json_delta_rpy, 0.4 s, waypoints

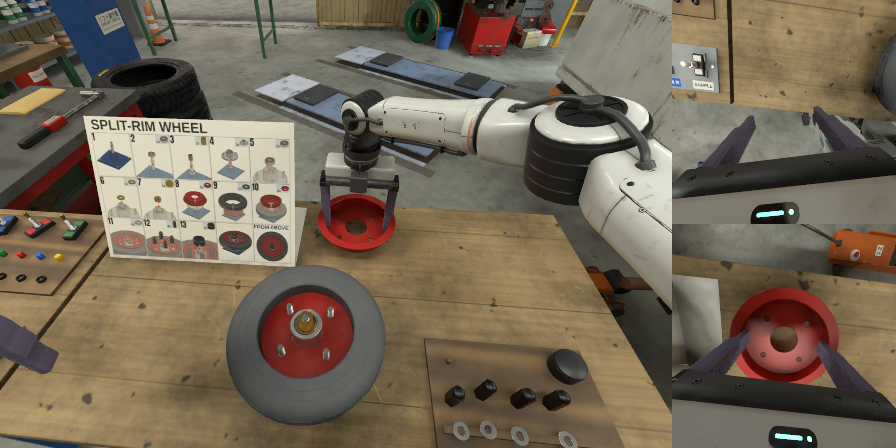R 610 -137 875, 0 0 -100, -28 -96 0, 121. L 329 361 1002, 0 0 -100, 1 -100 0, 104. Base. Camera 150 -13 1363, 68 -11 -72, -16 -99 0

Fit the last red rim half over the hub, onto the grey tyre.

{"right": {"position": {"x": -46.0, "y": 25.8, "z": 72.9}, "rotation": {"roll": 0.1, "pitch": 0.3, "yaw": 0.0}, "grip": 1.00}, "left": {"position": {"x": -0.9, "y": 0.5, "z": -0.2}, "rotation": {"roll": 0.4, "pitch": -0.1, "yaw": -0.5}}}
